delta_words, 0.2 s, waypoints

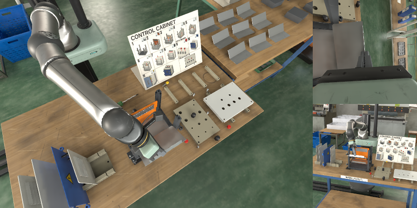R 29 564 110, 55 82 -17, 46 -47 -75, 1. Base. Camera 750, 2 88 47, 100 -2 0

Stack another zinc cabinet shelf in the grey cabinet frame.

R left 13 down 11 away 21 tipaway 7 tipleft 4 close 1 B500500500
